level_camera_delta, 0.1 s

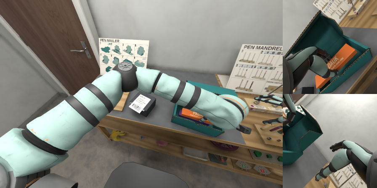R 485 350 211, -12 81 57, -16 -58 80, 81, tips 13 -10 103, 18 89 104, 4 89 105. L 263 401 219, 0 100 0, -39 0 -92, 33, tips 13 -16 104, 18 -61 106, 3 -62 106. Base. Camera 1353, -3 74 67, 100 4 0

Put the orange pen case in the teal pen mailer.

R500500500t500500500i500499500m500501500 L504503507500500500485t501486497i499510498m500506499 B500500500
